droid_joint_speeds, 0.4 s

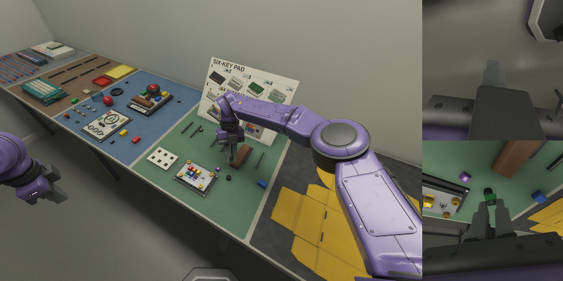R joints 97 6 62 54 87 116 -7, 528 -64 86, -42 -8 -91, 18 -98 1, 14. L joints 127 111 63 129 -48 -130 18, 331 440 151, 0 0 -100, -77 -64 0, 0. Torso joints 745. Base. Camera 129 2 638, 66 1 -75, 2 -100 0

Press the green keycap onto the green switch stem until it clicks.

[-0.23, -0.22, 0.43, 0.00, 0.16, -0.53, 1.71, 0.89, 0.00, 0.00, 0.00, 0.00, 0.00, 0.00, 0.00, 1.00, 0.000, 0.000, 0.000, 0.000]
